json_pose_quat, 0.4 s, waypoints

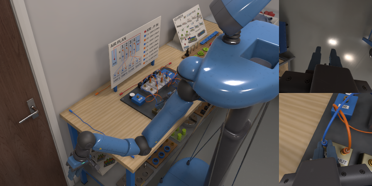R 372 20 69, 61 35 -71, 50 -87 0, 11. L 316 740 201, 15 34 -93, -4 -94 -35, 24. Base. Camera -318 1061 1279, 47 -58 -66, -77 -64 2
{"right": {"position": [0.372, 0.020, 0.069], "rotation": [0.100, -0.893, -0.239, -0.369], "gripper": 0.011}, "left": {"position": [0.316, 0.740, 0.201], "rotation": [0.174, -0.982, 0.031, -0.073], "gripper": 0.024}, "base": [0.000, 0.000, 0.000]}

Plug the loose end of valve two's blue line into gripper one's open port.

{"right": {"position": [0.371, 0.020, 0.070], "rotation": [0.094, -0.894, -0.236, -0.369], "gripper": 0.024}, "left": {"position": [0.317, 0.740, 0.201], "rotation": [0.173, -0.981, 0.034, -0.074]}}
